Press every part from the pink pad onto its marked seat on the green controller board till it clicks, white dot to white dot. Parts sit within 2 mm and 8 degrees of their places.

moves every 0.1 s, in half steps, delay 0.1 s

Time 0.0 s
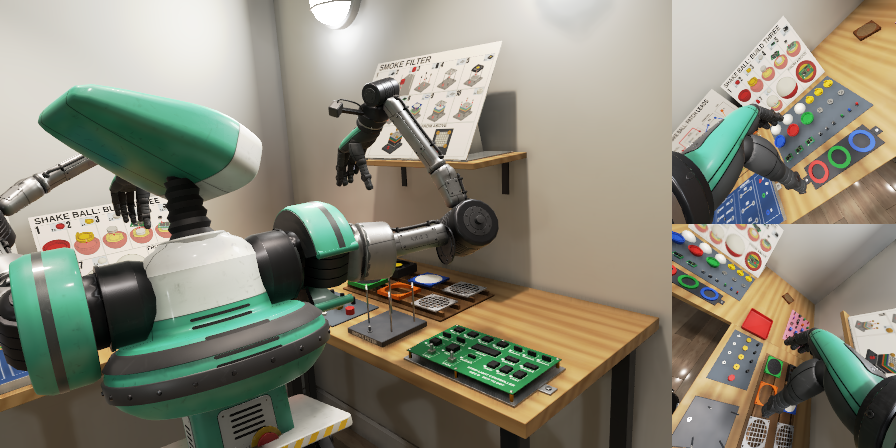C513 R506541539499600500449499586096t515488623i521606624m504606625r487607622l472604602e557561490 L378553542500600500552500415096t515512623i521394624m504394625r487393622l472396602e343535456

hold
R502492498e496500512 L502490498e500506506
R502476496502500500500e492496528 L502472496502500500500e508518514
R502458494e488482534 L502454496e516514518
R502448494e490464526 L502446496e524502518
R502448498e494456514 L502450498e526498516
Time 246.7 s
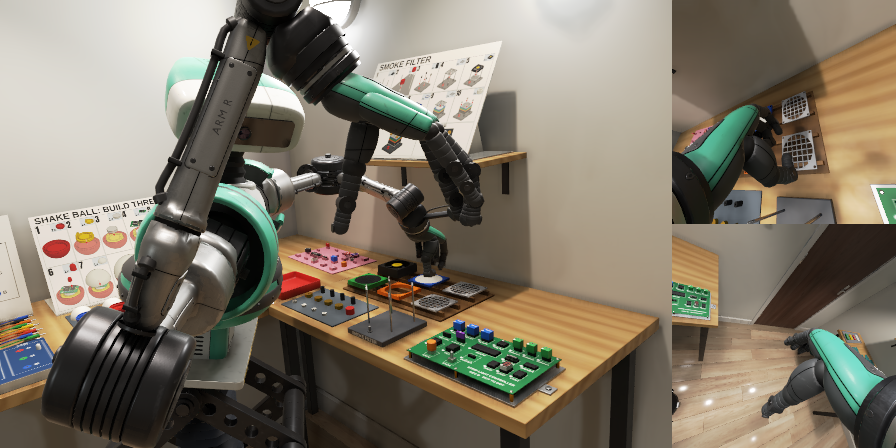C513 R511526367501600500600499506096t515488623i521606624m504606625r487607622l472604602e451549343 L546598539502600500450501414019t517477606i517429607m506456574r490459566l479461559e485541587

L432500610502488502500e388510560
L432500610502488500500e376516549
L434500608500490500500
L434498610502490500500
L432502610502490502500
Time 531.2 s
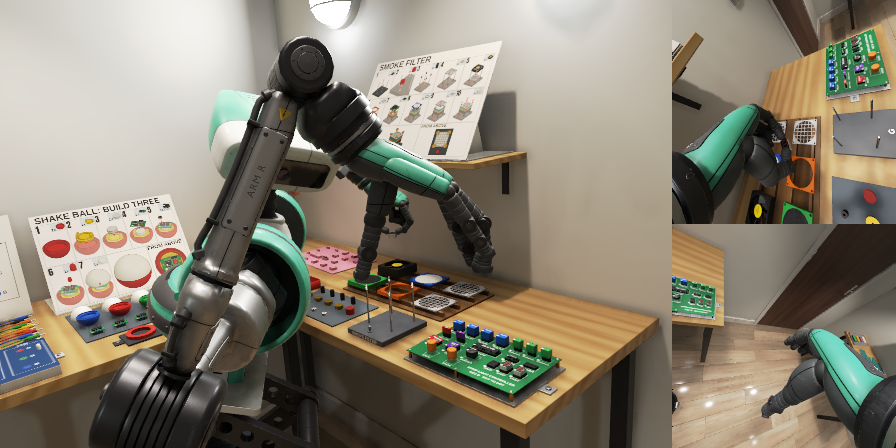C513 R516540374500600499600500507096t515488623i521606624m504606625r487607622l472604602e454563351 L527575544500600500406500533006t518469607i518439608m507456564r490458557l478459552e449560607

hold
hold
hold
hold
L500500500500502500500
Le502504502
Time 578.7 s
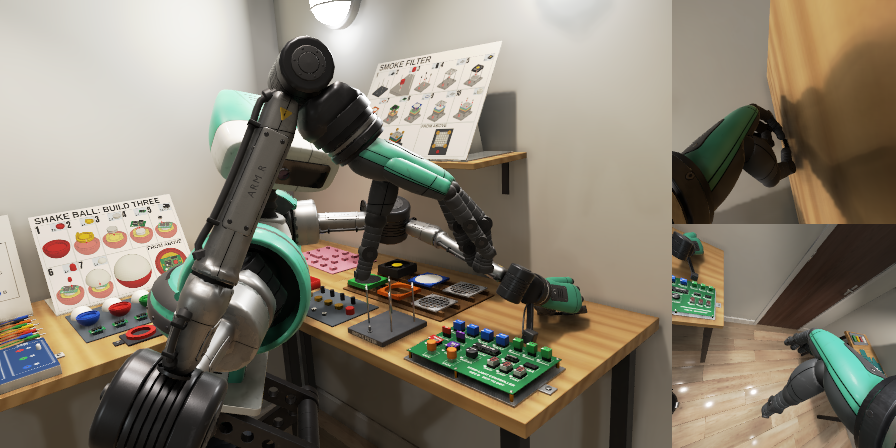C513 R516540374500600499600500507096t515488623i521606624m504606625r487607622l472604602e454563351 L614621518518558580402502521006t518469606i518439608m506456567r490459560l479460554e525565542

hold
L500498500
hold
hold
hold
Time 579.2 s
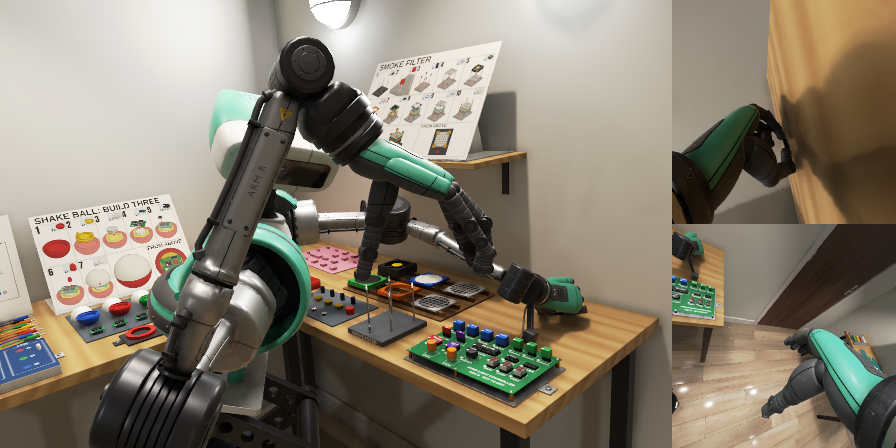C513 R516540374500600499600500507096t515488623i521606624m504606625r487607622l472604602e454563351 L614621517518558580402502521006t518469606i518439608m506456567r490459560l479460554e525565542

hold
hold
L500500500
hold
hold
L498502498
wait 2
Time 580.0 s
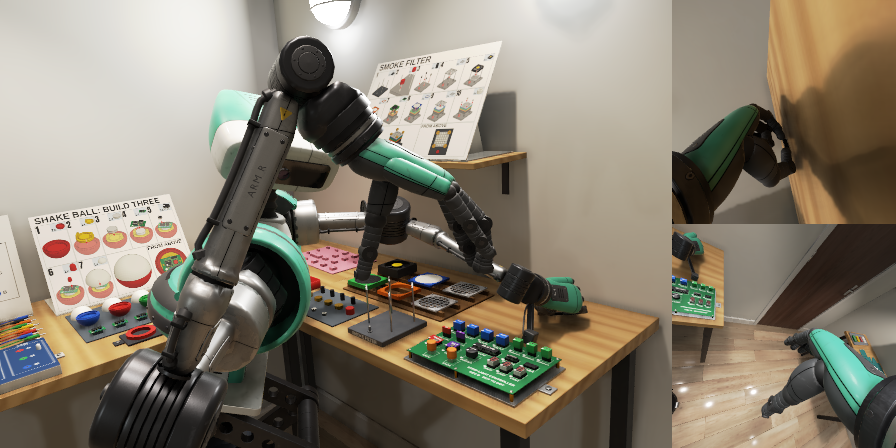C513 R516540374501600499600500507096t515488623i521606624m504606625r487607622l472604602e454563351 L614621517518558580402502521006t518469606i518439608m506456567r490459560l479460554e525565542

hold
L500500500t500499499i500502499
Lt501500500i500501500
Lt500501500i500499500
Lt500502500i500498500
Lt500503500i500497500
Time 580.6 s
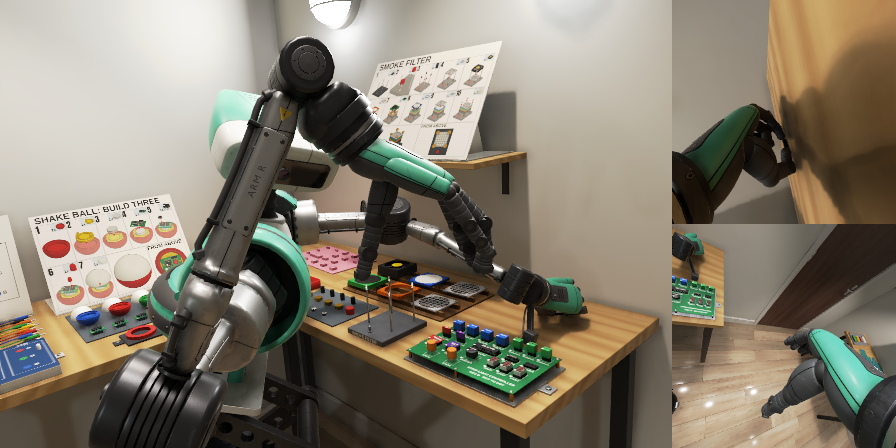C513 R516540374500600499600500507096t515488623i521606624m504606625r487607622l472604602e454563351 L614621517518558580402502521007t518469606i518438608m506456567r490459560l479460554e525565542

Lt500504500i500497500
Lt500504500i500496500
hold
Lt499500500m500501503r500500502l500500502
Li499499499m500501505r500500503l500500503
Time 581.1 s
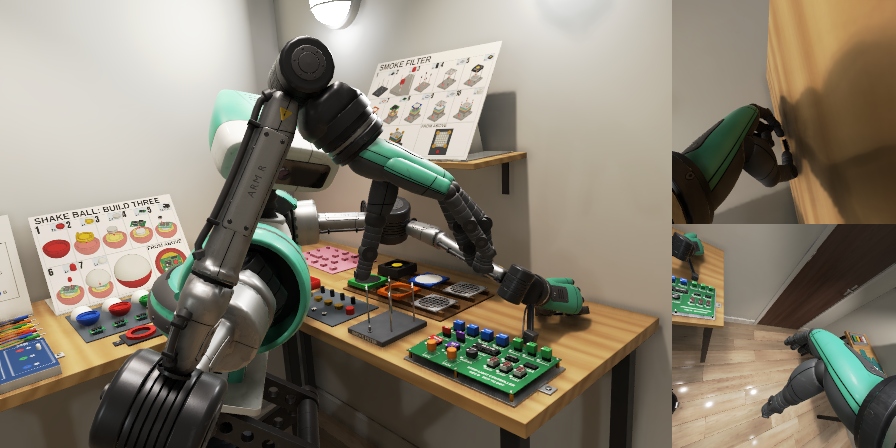C513 R516540374500600499600500507096t515488623i521606624m504606625r487607622l472604602e454563351 L614621517518558580402502521015t518474606i518433608m506456567r490459560l479460554e525565542

Lm500500505r500500503
Lr500500502l500500502
L500500498m500500502r500500502l500500502
hold
L498498498
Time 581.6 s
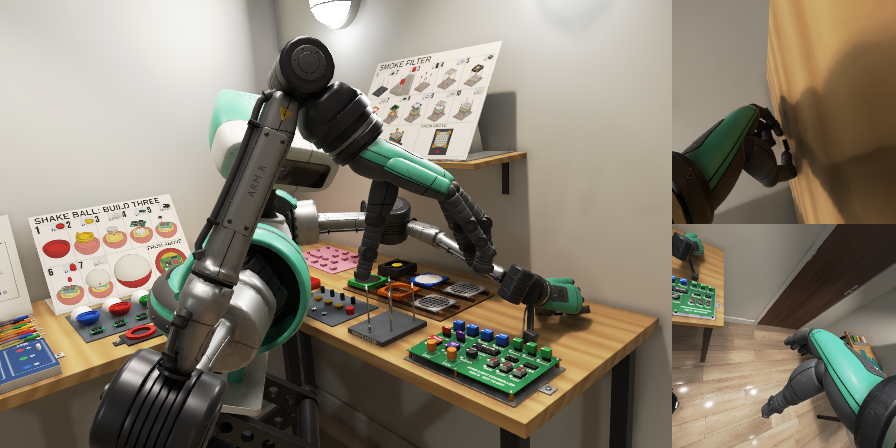C513 R516540374500600499600500507096t515488623i521606624m504606625r487607622l472604602e454563351 L614621517518558580402502521014t517474606i517432607m506456573r490459564l478460558e525565542

Lr500501501l501501501
hold
L500494502496500502500
L500492502488500504500
L500494502480500504500
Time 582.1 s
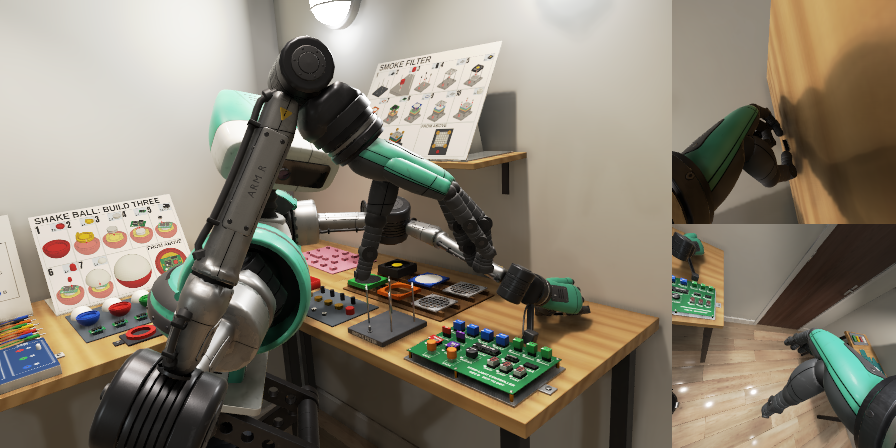C513 R516540374500600499600500507096t515488623i521606624m504606625r487607622l472604602e454563351 L614620517518560578402502521014t517474606i517432607m506457574r490460566l479461560e524564543

L500496502472500504500
L500496502466500506500
L500498504462500508500
L500498504460500508500
L500498504460500506500
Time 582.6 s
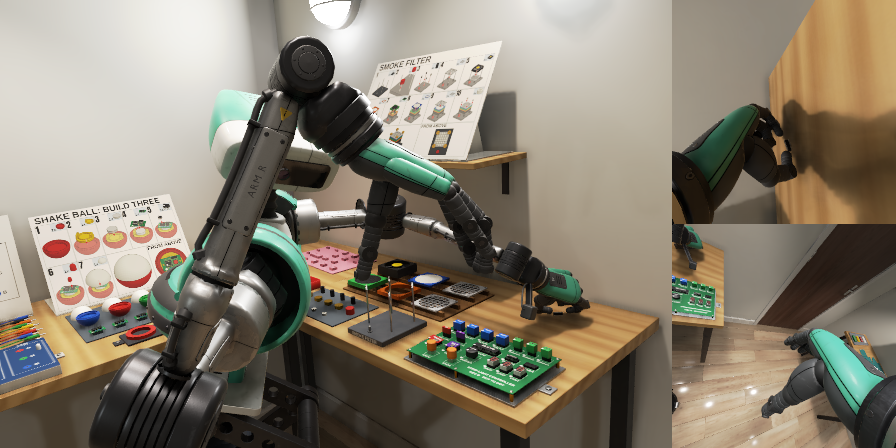C513 R516540374500600499600500507096t515488623i521606624m504606625r487607622l472604602e454563351 L613621517513581557402502520014t517474606i517432607m506457574r490460566l479461560e522564553

L500498504462500506500e488500538
L500498504462500506500
L500498504462500506500
L500500506462500508500
L502500506460500508500
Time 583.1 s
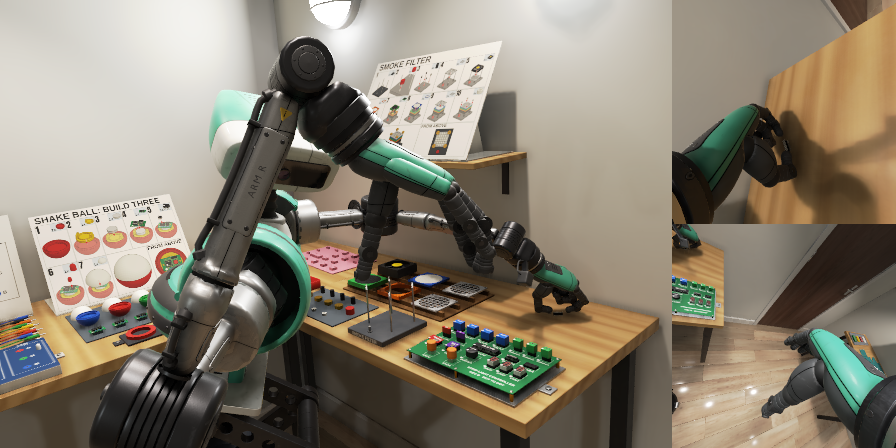C513 R516540374500600499600500507096t515488623i521606624m504606625r487607622l472604602e454563351 L613621516508597525402503519014t517474606i517432607m506457574r490460566l479461560e519567563

L502500504460500506500
L500502504462500506500
L500500504462500506500
L500500504460500506500
L500502504460500506500
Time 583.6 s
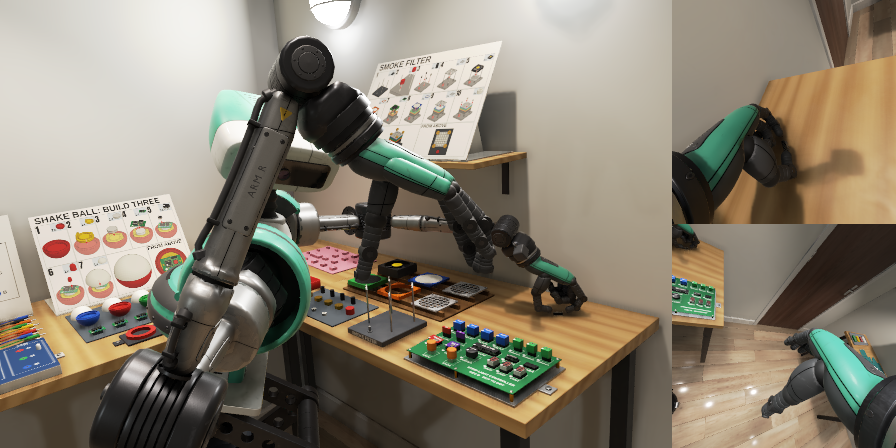C513 R516540374501600499600500507096t515488623i521606624m504606625r487607622l472604602e454563351 L613622516502600492402503518014t517474606i517432607m506457574r490460566l479461560e516571568

L500504506462500508500e488520512
L500502504464500508500
L502502504466500506500
L500502502470500504500
L500502502474500504500
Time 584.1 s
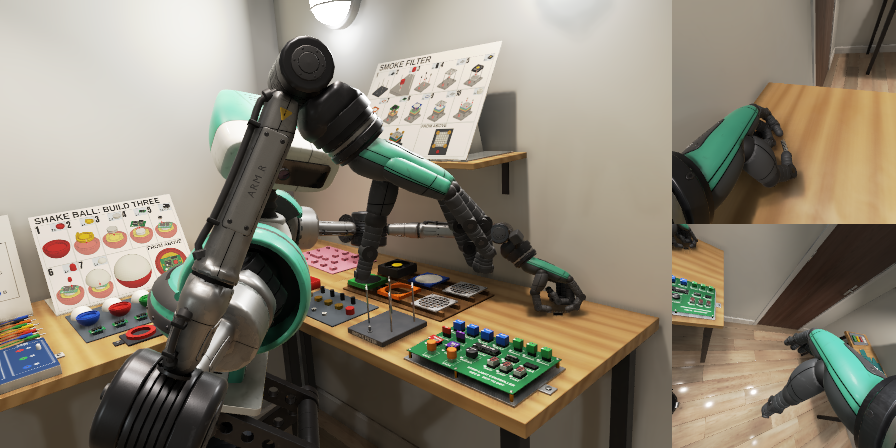C513 R516540374501600499600500507096t515488623i521606624m504606625r487607622l472604602e454563351 L613622516495591458402502517014t517474606i517432607m506457574r490460566l479461560e513577571

L500502502482500504500
L500502500488500502500
hold
hold
hold
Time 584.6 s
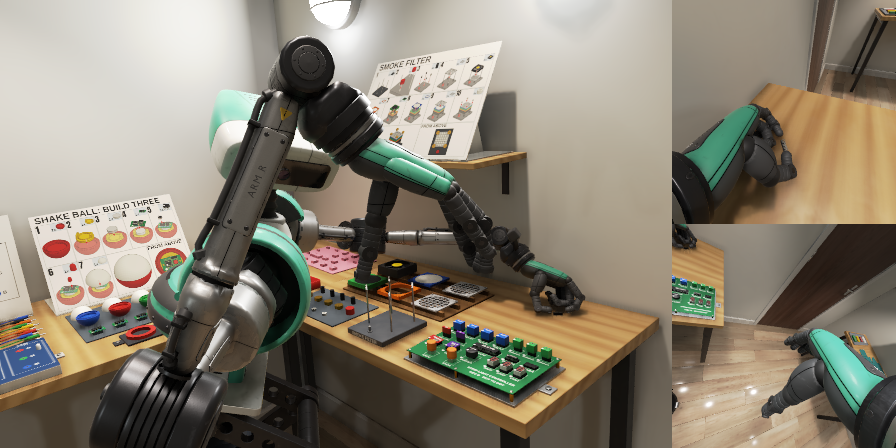C513 R516540374500600499600500507096t515488623i521606624m504606625r487607622l472604602e454563351 L613622515493583445401503517014t517474606i517432607m506457574r490460566l479461560e512581571

hold
L500502504500498500500t500499500i500501500
L500504506502496500500t501496499i501503499m500500498r500500498l500500498
L500506504t500499500i500501500m500499500r499500500l500499500
Lt500497499i500502499m500500499r500500499l500500499
Lt500501500i500501500m500500501r500500501l500500501
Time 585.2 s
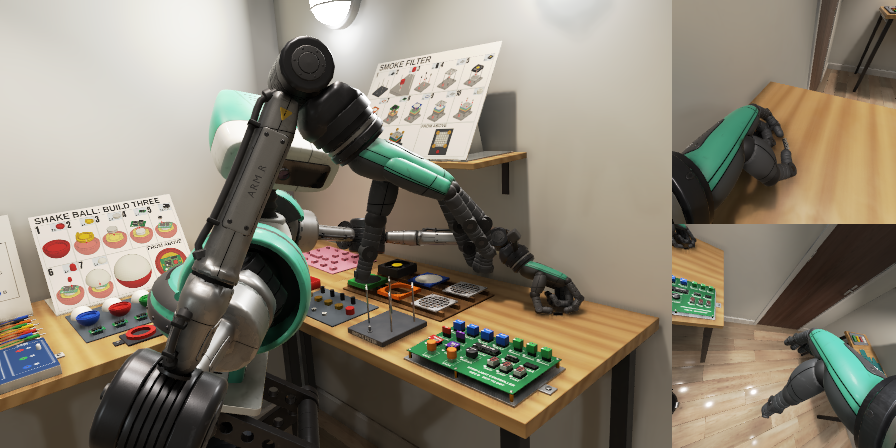C513 R516540374500600499600500507096t515488623i521606624m504606625r487607622l472604602e454563351 L613623516494584446401502515011t517472606i518434607m506456573r490460565l479461559e512581571

Lt500499500i500503500m500500499r500500499l500500499
Lt500498500i500503500m500500497r500500497l501500497
Lt500499501i500501501m500500501r500500501l500500501
Lt500496501i500504501
hold
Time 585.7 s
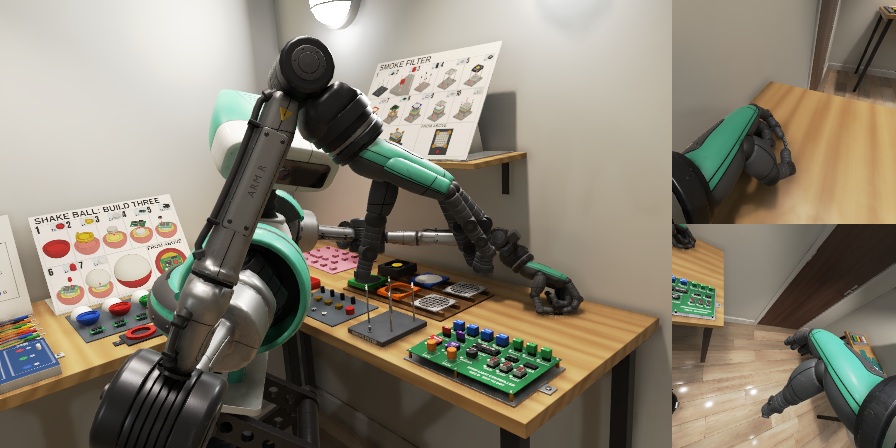C513 R516540374500600499600500507096t515488623i521606624m504606625r487607622l472604602e454563351 L613623516494584446401502515008t517470606i518436608m506457572r490460565l479461558e512581571

Lt500499500i500501500
Lt500499498i500502498r500500499l501500499
Lm500500497r500500497l501500497
Lt500498499i500503499
Lm500500497r500500497l500500497
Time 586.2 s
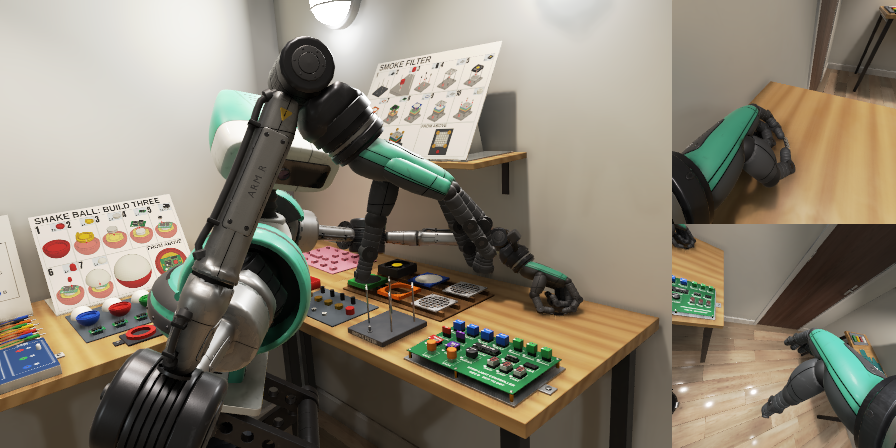C513 R516540374500600499600500507096t515488623i521606624m504606625r487607622l472604602e454563351 L613623516494584446401502515006t517468606i518438607m506457572r490460564l479461558e512581571

Lm500500497r500499498l500499498
Lr500499498
hold
hold
L498498500
L498494500
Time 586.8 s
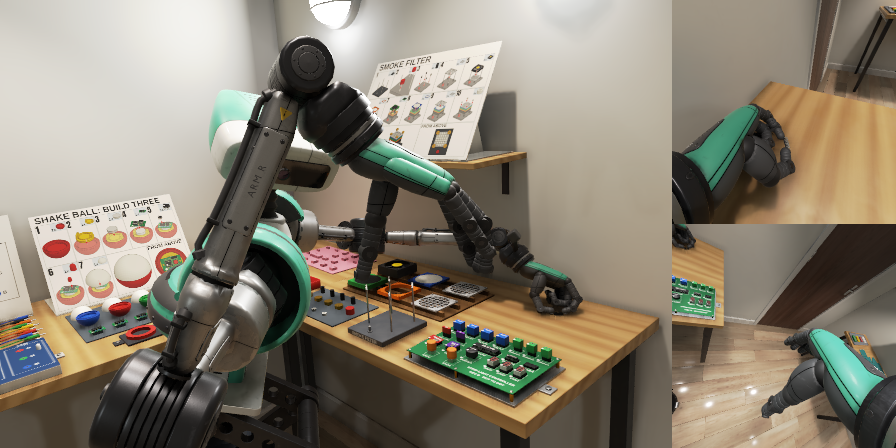C513 R516540374500600499600500507096t515488623i521606624m504606625r487607622l472604602e454563351 L613623516494584446401502515006t517468606i518438608m506457568r490459561l479460555e512581571

L500490500504500500500
L500488500508500498500
L500490498516500496500
L500492498526500496500
L498492496534500496500
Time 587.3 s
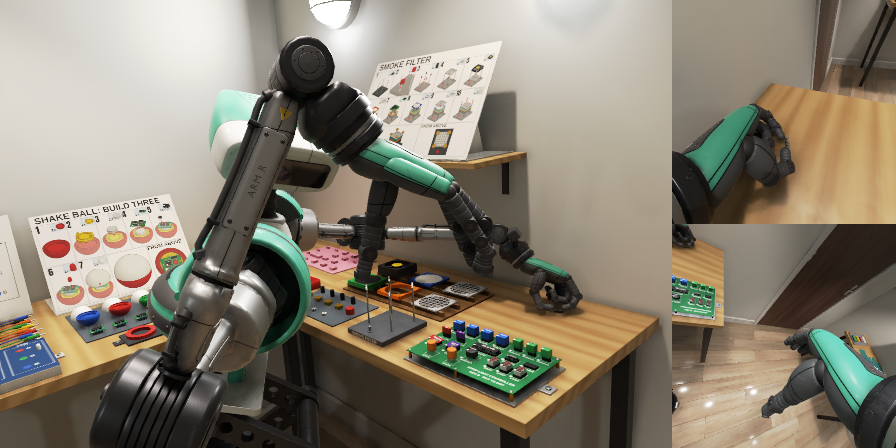C513 R516540374500600499600500507096t515488623i521606624m504606625r487607622l472604602e454563351 L613621516496590456401503515005t517468606i518439608m506457568r490459561l479460555e513578572

L498494496538500494500e510464496
L500494498538500494500
L500494498538500494500
L498496496540500494500t500499500i500502500
L498498496538500494500t500499501m500500506r500501505l500501504
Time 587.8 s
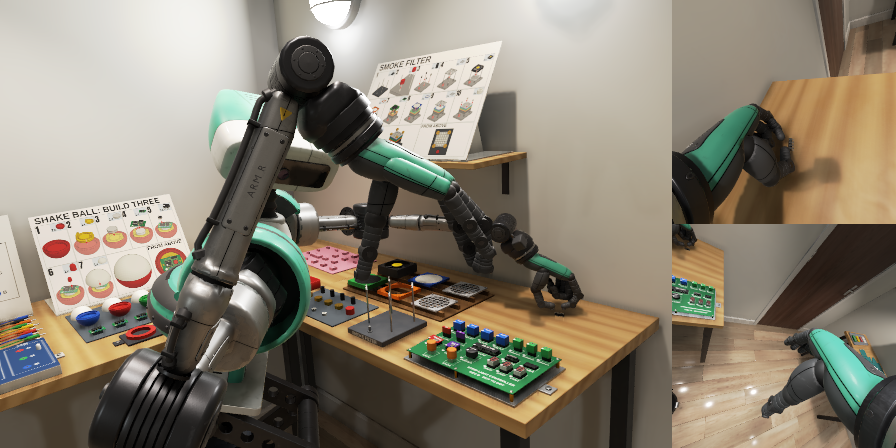C513 R516540374500600499600500507096t515488623i521606624m504606625r487607622l472604602e454563351 L614620517501600491401503516003t517467606i518441607m506457568r490459561l479460555e516570569

L500498498524500496500t500496501i500504501
L500498500i500504500
Lt500497500i500505500
Lt500497500i501505500
Lt500503500i499495500
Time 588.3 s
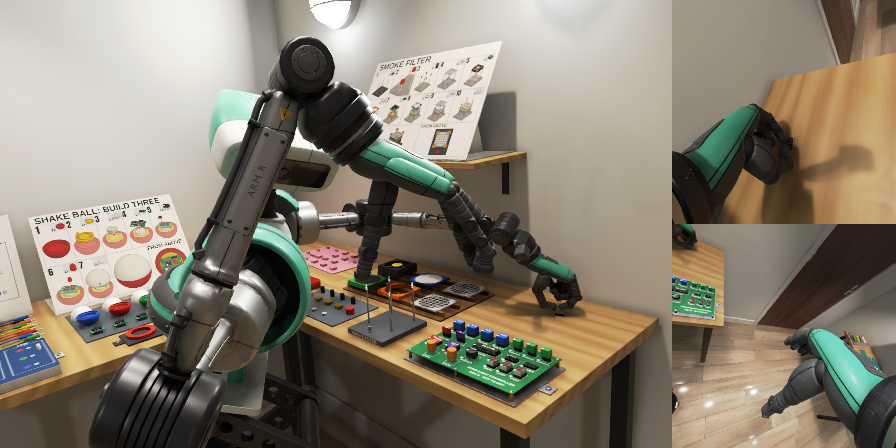C513 R516540374500600499600500507096t515488623i521606624m504606625r487607622l472604602e454563351 L614620517503600501401503517000t517463607i519446608m506457574r490460566l478461559e517568567

L500498500496504502500t500509500i499488499
L500498500490508504500t500511501i498487500
L500500500482514506500t500508501i499492500
L500498500476518508500t500504499
L500498500472520510500t500501499
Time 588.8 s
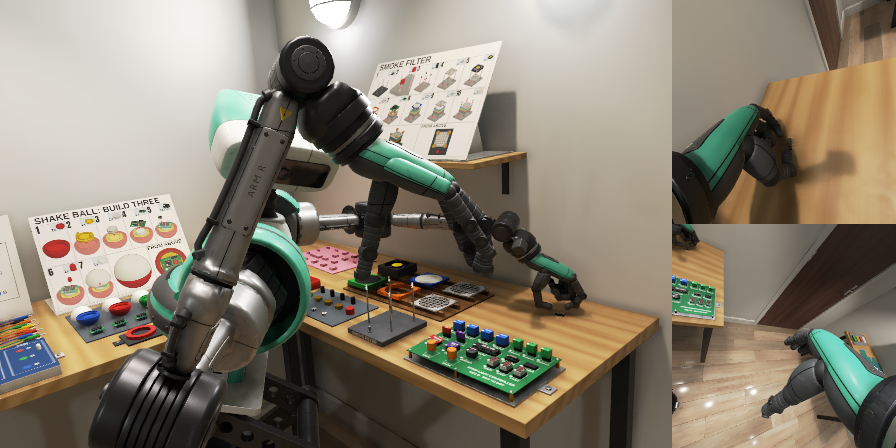C513 R516540374501600499600500507096t515488623i521606624m504606625r487607622l472604602e454563351 L613620517499600492403501524013t517473607i517433608m506457574r490460566l478461559e516570568

L502498498470522510500
L502500498470522510500
L502502500472522510500
L502504500474522510500
L502502500476520508500
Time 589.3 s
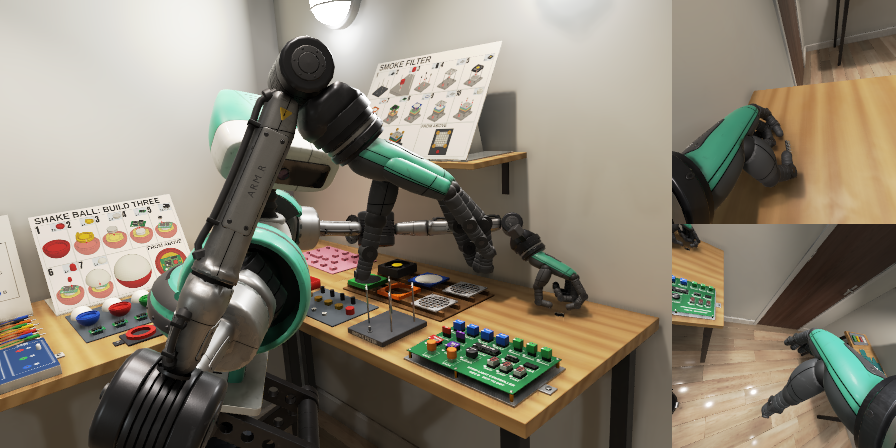C513 R516540374501600499600500507096t515488623i521606624m504606625r487607622l472604602e454563351 L613620515483592465411501545014t517473606i517433608m506457574r490460566l478461559e519576561

L500504498482514506500
L500504498488510504500
L500504500494506502500
L500508500
L500508500
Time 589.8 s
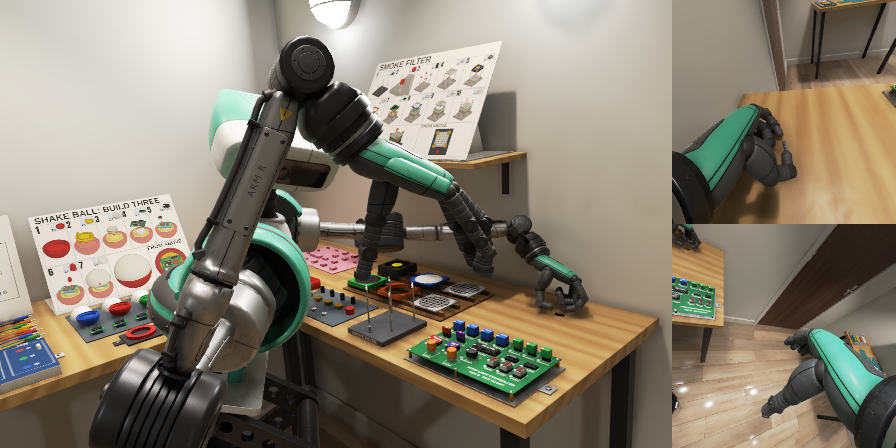C513 R516540374501600499600500507096t515488623i521606624m504606625r487607622l472604602e454563351 L613621515477588458415503552014t517473606i517433608m506457574r490460566l478461559e522575551

L500508500
hold
hold
hold
Lt500499500i500501500
L498502500t500496499i500504499m500500498r500499498l501500499
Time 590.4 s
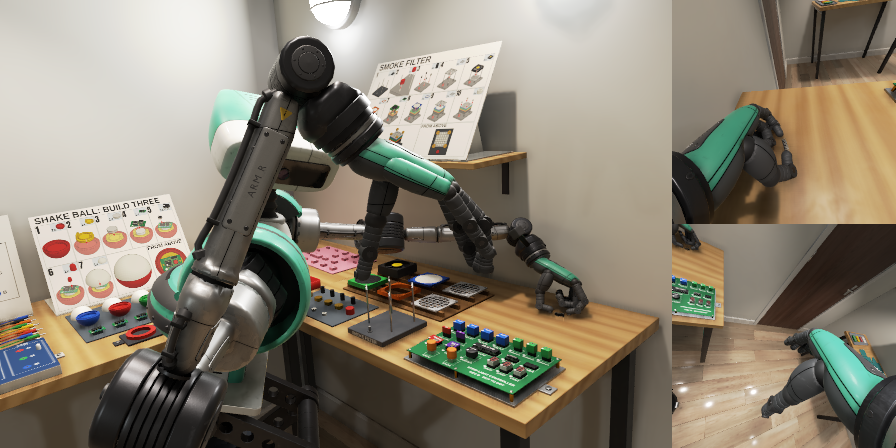C513 R516540374500600499600500507096t515488623i521606624m504606625r487607622l472604602e454563351 L613622515477588458415503552014t517473606i517433608m506457574r490460566l478461559e522575551

Lt500499500i500501500m500499500r500499500l501500500
L500502498t500497499i500503499m500500499r500500499l500500499
L500502500t500501500i500499500m500500501r500500501l500500501
hold
L498502500
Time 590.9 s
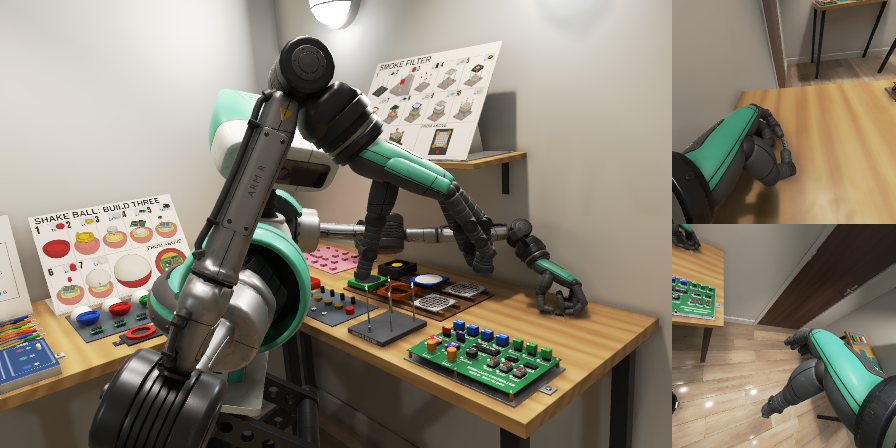C513 R516540374500600499600500507096t515488623i521606624m504606625r487607622l472604602e454563351 L613623515477588458415503552010t517471606i518435607m506457574r490460566l479461559e522576551

hold
hold
L500502500t500500501
hold
L500500500
hold
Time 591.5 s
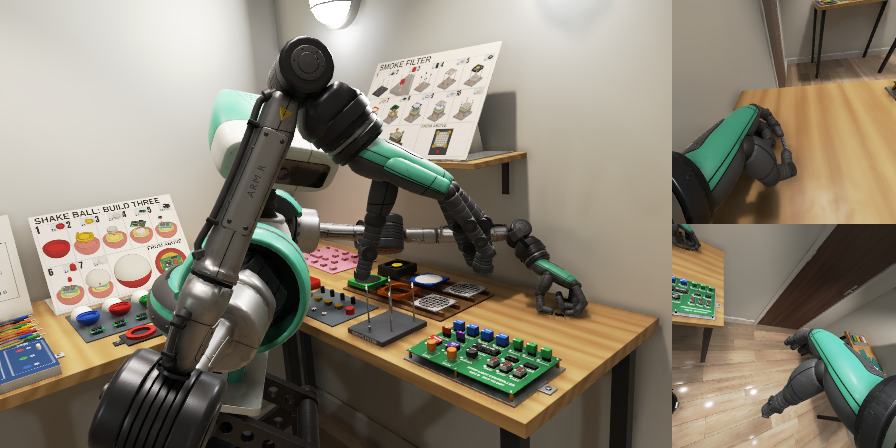C513 R516540374501600499600500507096t515488623i521606624m504606625r487607622l472604602e454563351 L613623515477588458415503552011t518472606i518434607m506457574r490460566l479461560e522576551

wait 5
L502500498t499498500i500502500
Lt500495500i501504500
Li501504500
Li500505500
Lt500501499i500501499
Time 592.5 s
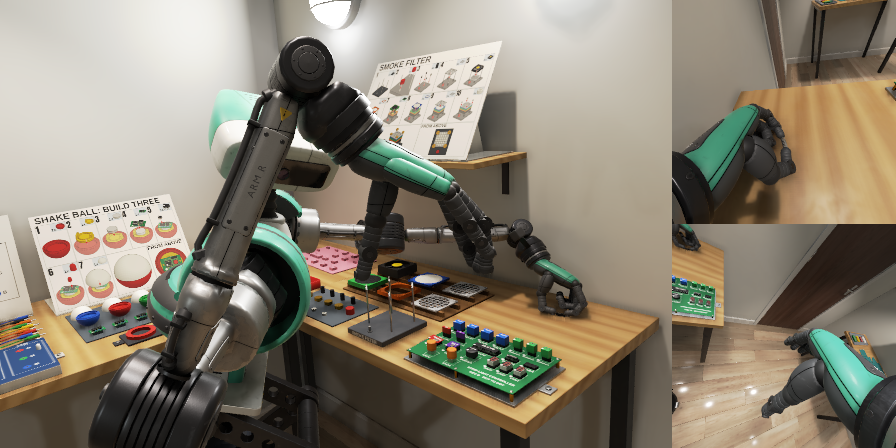C513 R516540374501600499600500507096t515488623i521606624m504606625r487607622l472604602e454563351 L613623514477588458415503552006t518468607i518437608m506457574r490460566l479461560e522575550

Lt500500499i500502499m500500497r500500497l500500498
Li500501499
Lt500498500i500502500m500500497r500500497l500500497
Lm500500497r500500497
Lt500498499l500499498
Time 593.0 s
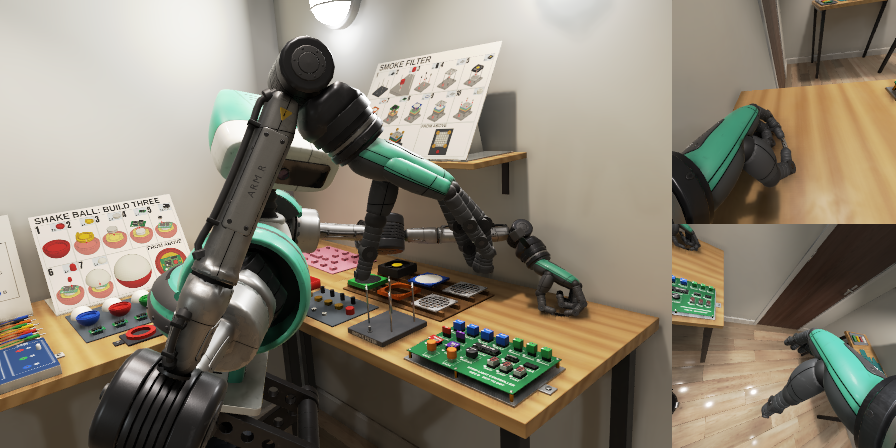C513 R516540374501600499600500507096t515488623i521606624m504606625r487607622l472604602e454563351 L613623514477588458415503552007t518469606i518438608m507456570r490460562l479461557e522575550

Li501503499r500499498
Lm500500499
L500496500504500498500
L498494500508500494500
L498492500518500490500
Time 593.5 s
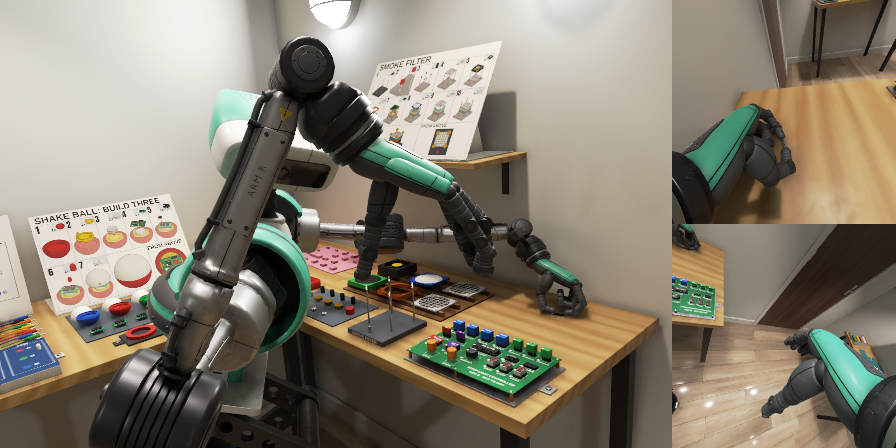C513 R516540374500600499600500507096t515488623i521606624m504606625r487607622l472604602e454563351 L613623514479589460415503552006t518469606i518438608m507456568r490459560l478460555e521576553

L498492500526500484500
L498492498530500480500
L498496498532500480500
L498494498532500480500
L498494498532500480500
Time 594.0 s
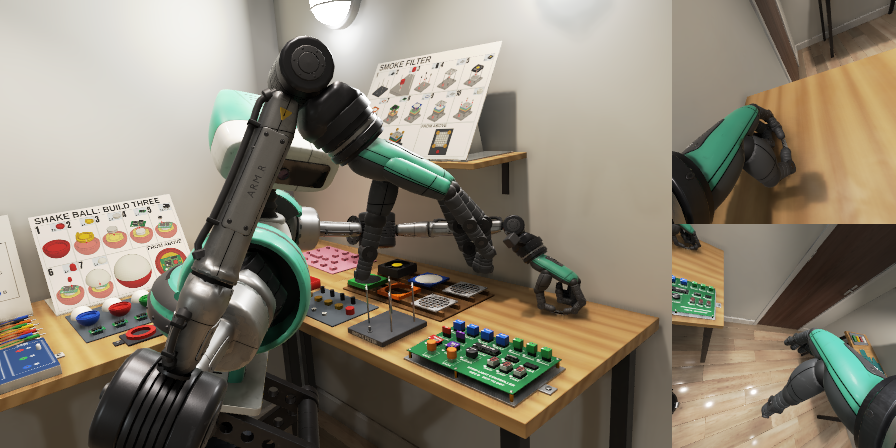C513 R516540374500600499600500507096t515488623i521606624m504606625r487607622l472604602e454563351 L614622515495599487415503553006t518469606i518438608m507456568r490459560l478460555e517575564

L498496500534500480500
L500498498534500480500
L500500498532500480500
L498498498532500480500e500478506
L498500500534498480500
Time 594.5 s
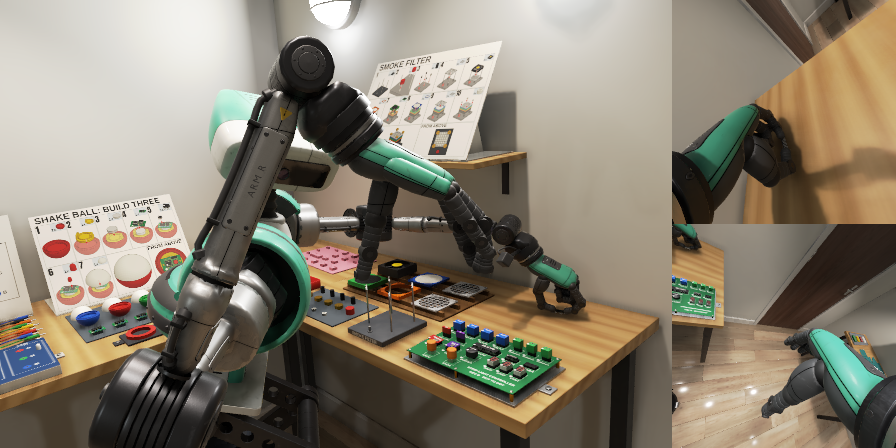C513 R516540374500600499600500507096t515488623i521606624m504606625r487607622l472604602e454563351 L614621516513598515416503554006t518469606i518438608m507456568r490459560l478460555e517572567

L498500498534500480500
L498500496534500480500
L498500498534500480500
L498502500532500482500
L500502498532500482500
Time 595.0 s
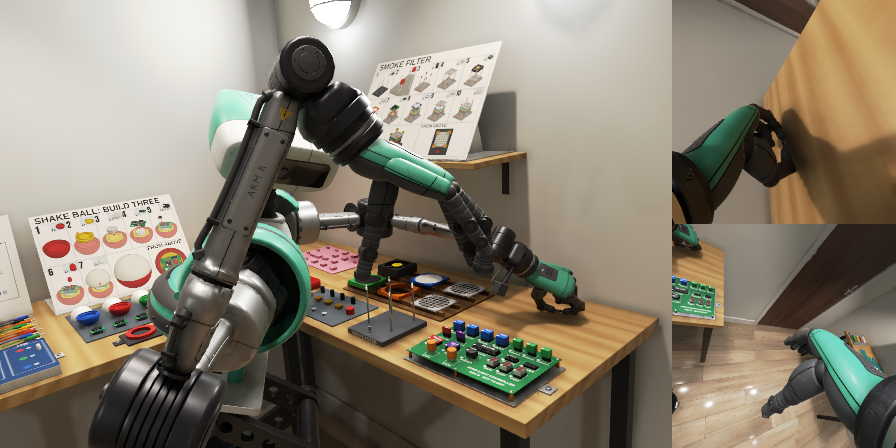C513 R516540374500600499600500507096t515488623i521606624m504606625r487607622l472604602e454563351 L615621517532583547416502554006t518469606i518438608m507456568r490459560l478460555e518568565

L500502498528500482500
L498502498524500484500
L498502500520500490500
L500502498514500492500
L500502500508500496500
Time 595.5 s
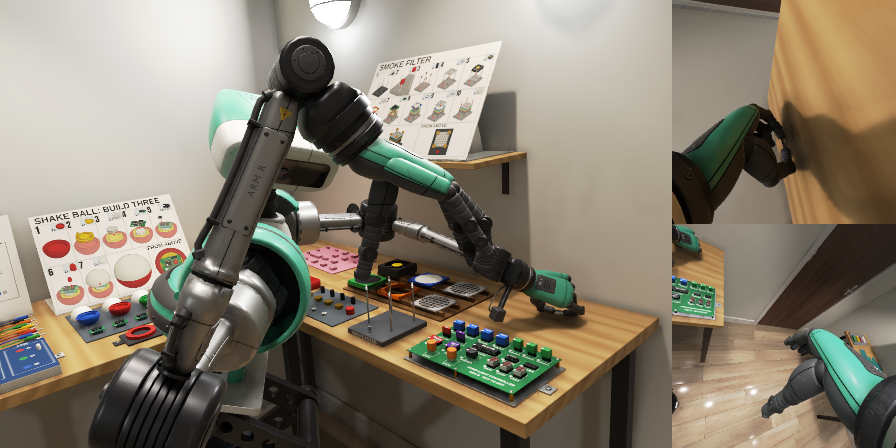C513 R516540374500600499600500507096t515488623i521606624m504606625r487607622l472604602e454563351 L615621517541566562416501555006t518469606i518438608m507456568r490459560l478460555e519569562

L498502500504500498500
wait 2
L500500500
hold
L500502500
hold
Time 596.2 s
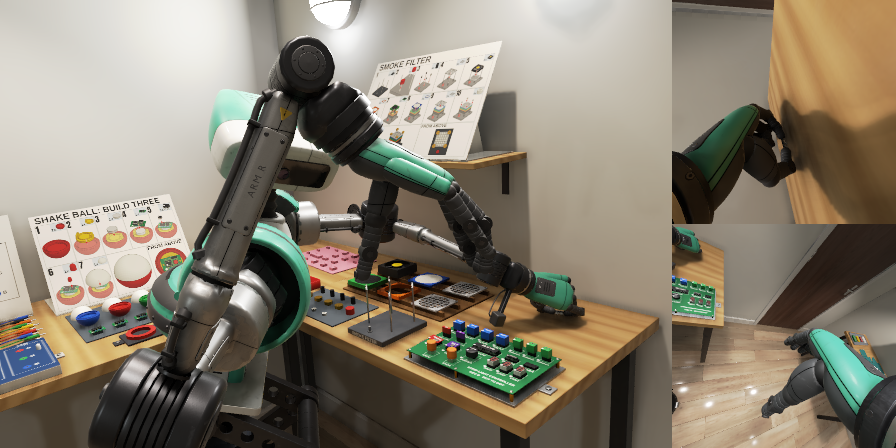C513 R516540374500600499600500507096t515488623i521606624m504606625r487607622l472604602e454563351 L615621517542565563416501555006t518469606i518438608m507456568r490459560l478460555e519569562

hold
L500500500
L500502500
hold
L500500500
hold
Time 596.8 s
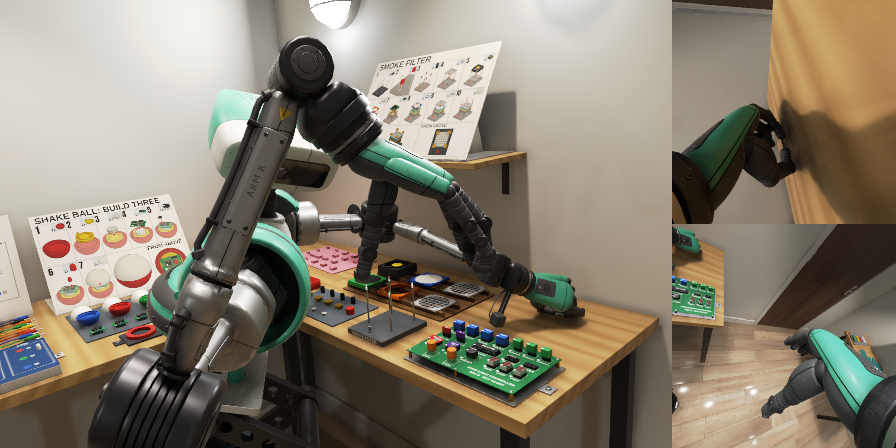C513 R516540374501600499600500507096t515488623i521606624m504606625r487607622l472604602e454563351 L615622517542565563416501555006t518469606i518438608m507456568r490459560l478460555e519570561

hold
hold
hold
hold
Lt500499500
Li500501499
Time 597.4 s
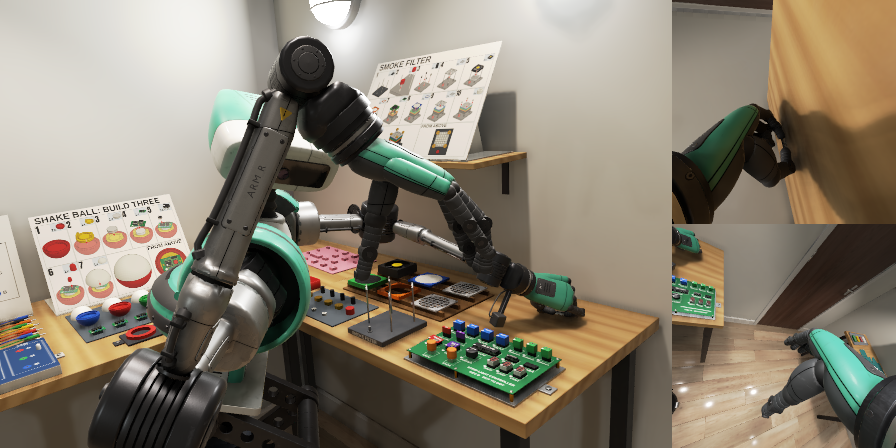C513 R516540374501600499600500507096t515488623i521606624m504606625r487607622l472604602e454563351 L615622517542565563416501555006t518469606i518438608m507456568r490459560l478460555e519570561

Lt500501500i500499500
hold
Lt500502500i500498500
L498498500t500503501i500497500
Lt500505500i500496500
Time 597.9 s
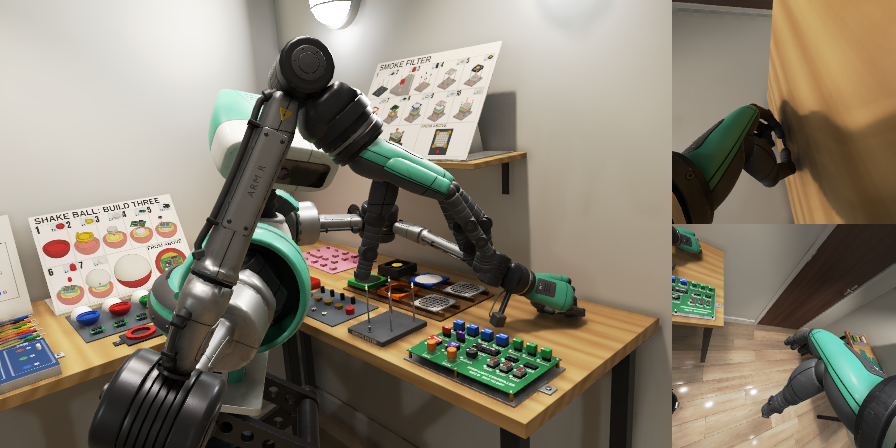C513 R516540374500600499600500507096t515488623i521606624m504606625r487607622l472604602e454563351 L615622517542565563416501555009t517470606i518436608m507456568r490459560l478460555e519570562

hold
Lt500502500i499498500m500500501r500500501l500500501
Lm500500503r500500502l500500502
Lt500499500m500500504r500501503l501501503
Lm500500504r500501503
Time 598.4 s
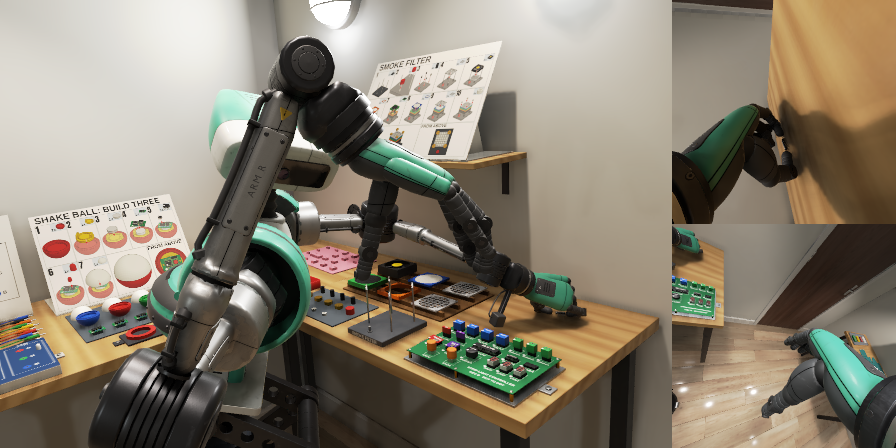C513 R516540374500600499600500507096t515488623i521606624m504606625r487607622l472604602e454563351 L615621517542565563416501555015t517474606i518433608m507457570r490459562l478460557e519570562

Ll500500501
Lm500500502r500500502l500500501
L500498500
L500496500496500502500
L500492498490498504500
L500492498484498508500
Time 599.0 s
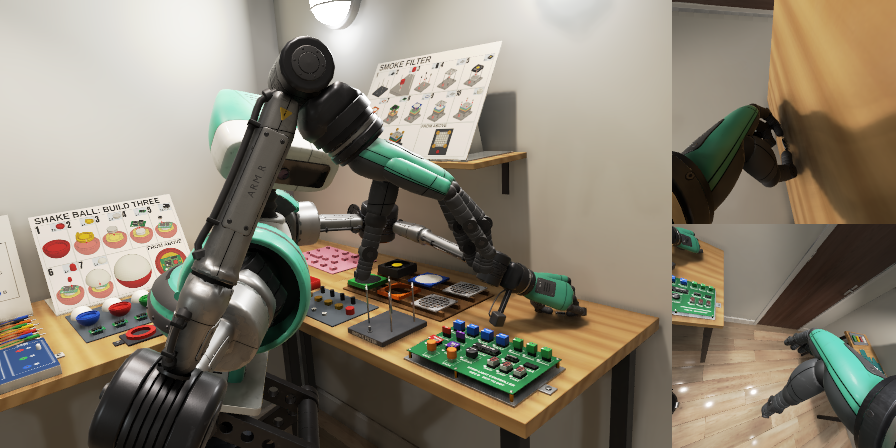C513 R516540374500600499600500507096t515488623i521606624m504606625r487607622l472604602e454563351 L615621517542566563416501555014t517474606i517432608m507457574r491460565l479461559e519569562

L500494500476500512500
L502494504470500516500
L502494504468500520500
L502496504466500520500
L502498504466500520500
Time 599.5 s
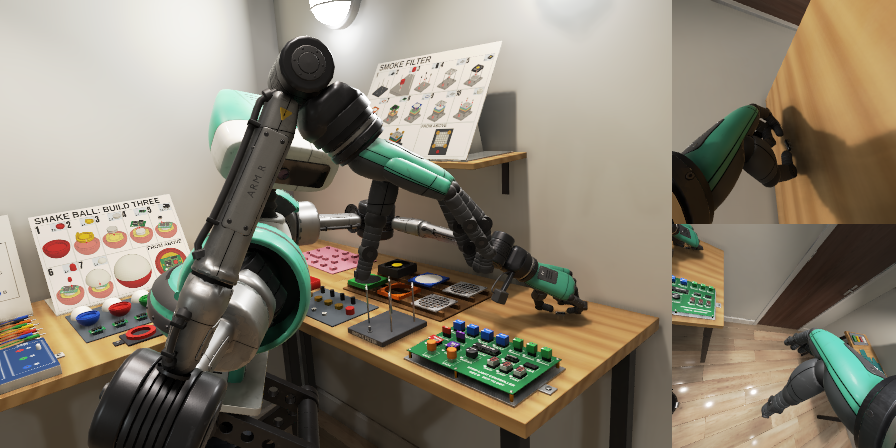C513 R516540374501600499600500507096t515488623i521606624m504606625r487607622l472604602e454563351 L615620517531583546415502553014t517474606i517432608m507457574r491460565l479461559e518569565

L502498504466500520500
L502498502466500520500
L502498504468500520500
L502498504470500518500
L500498502472500514500
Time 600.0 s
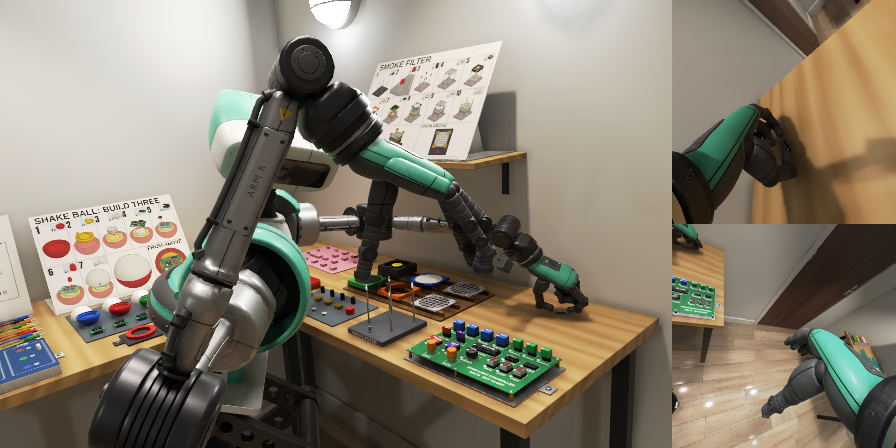C513 R516540374501600499600500507096t515488623i521606624m504606625r487607622l472604602e454563351 L615621516513598518415502552014t517474606i517432608m507457574r491460565l479461559e517571566

L500500502476500512500
L500500502484500510500
L500498500490500506500
L500500500
hold
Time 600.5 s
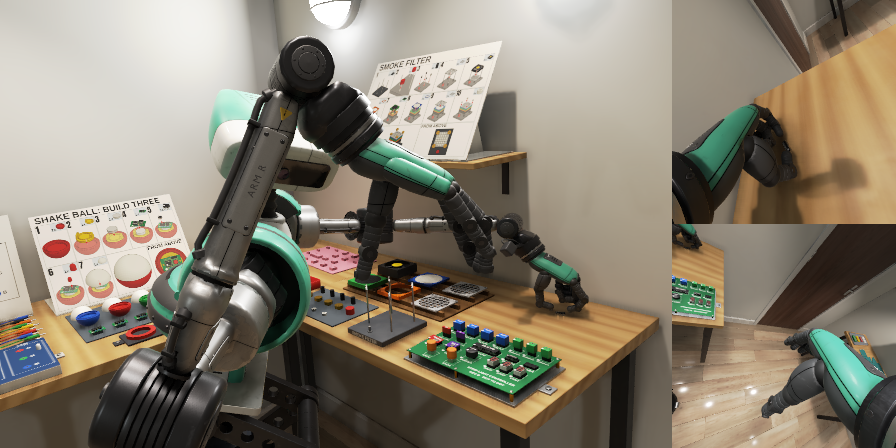C513 R516540374500600499600500507096t515488623i521606624m504606625r487607622l472604602e454563351 L614621516503600498415503552014t517474606i517432608m507457574r491460565l479461559e517574566

hold
L500500502500490500500e500490504
L498500502500478500500
L498500502500474500500
L498504502500476500500
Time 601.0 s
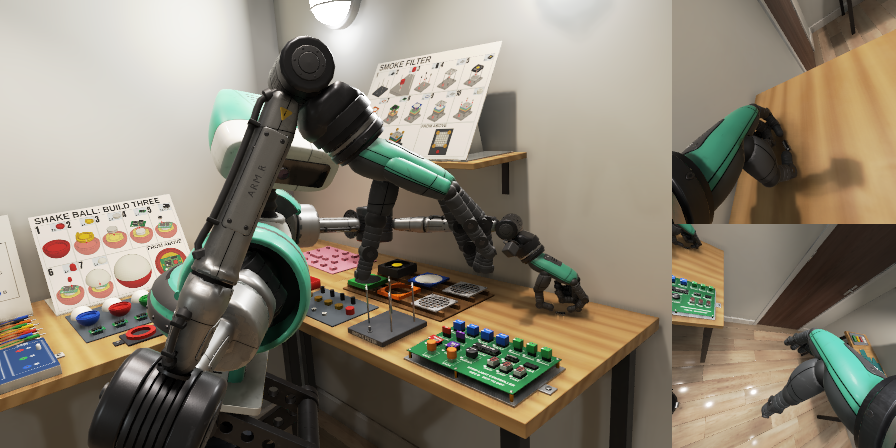C513 R516540374501600499600500507096t515488623i521606624m504606625r487607622l472604602e454563351 L614621516503600498410503543014t517474606i517432608m507457574r491460565l479461559e516572567

L498504502500486500500t500499500i500501500
hold
L500500500
L500500500t500498500i500503500
Lt500496500i500505500
Lt500496500i501505500
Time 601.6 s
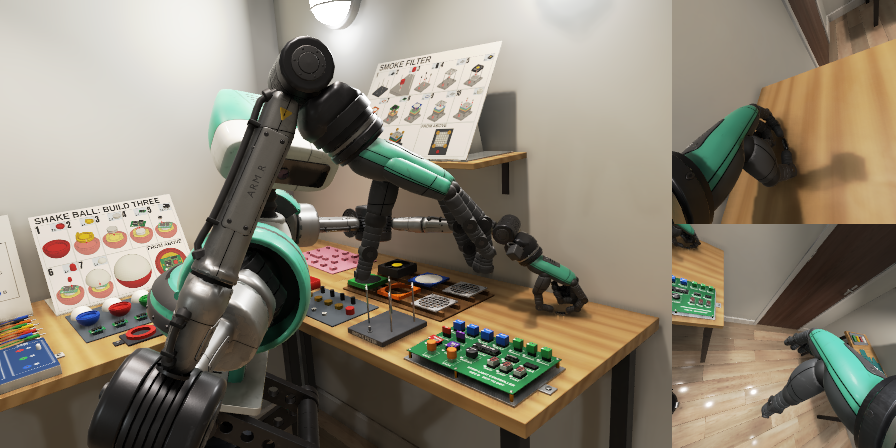C513 R516540374500600499600500507096t515488623i521606624m504606625r487607622l472604602e454563351 L614622517503600499406503535012t518472606i517434608m507457574r491460565l479461559e516572567

Lt500497500i501505500
Lt500498500i501505500
Lt500498500i500505500
Lt500497500i500505500
Lt500502500i500505500
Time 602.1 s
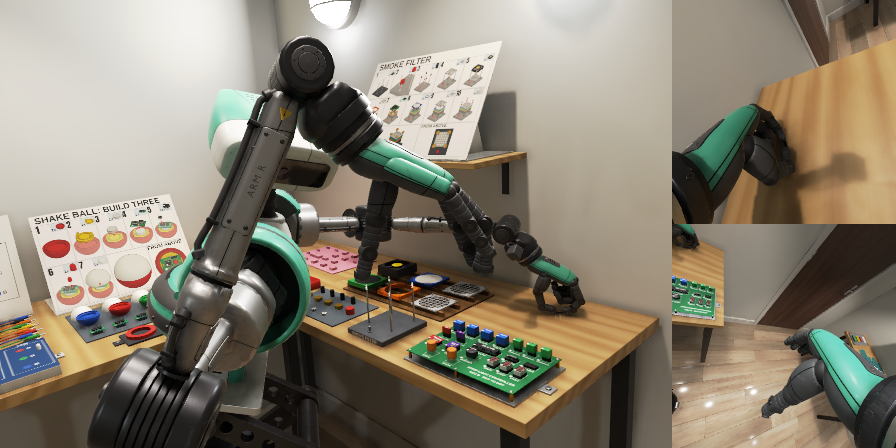C513 R516540374501600499600500507096t515488623i521606624m504606625r487607622l472604602e454563351 L614622517503600499406503535003t518468606i519442608m507457574r491460565l479461559e516572567

Li501505500
Lt500499499i500501499
Lt500495498i500502498m500500498r499500498l500500499
Lt500494498i500502498m500500497r499500497l500500497
Lm500500497r500500497l501500497
